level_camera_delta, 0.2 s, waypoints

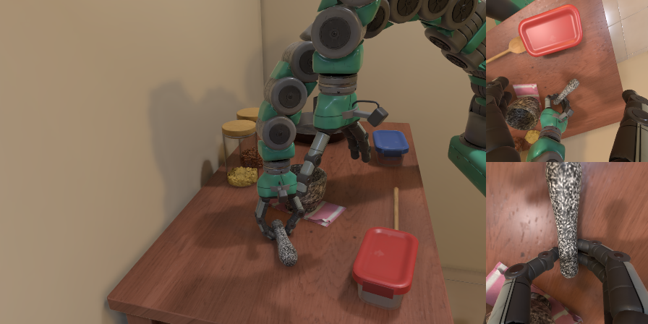R 54 502 720, 1 99 -11, -99 0 -11, 19, tips 0 -17 144, 12 20 146, -12 19 146. L 142 298 590, 0 100 0, -72 0 -69, 126, tips 0 89 137, 12 -88 138, -12 -88 138. Camera 520, -3 41 91, 100 6 0

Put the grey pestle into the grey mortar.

R499491501500500500485t500535478i500469485m500470485 L500500500t500501499i500500500m500500500
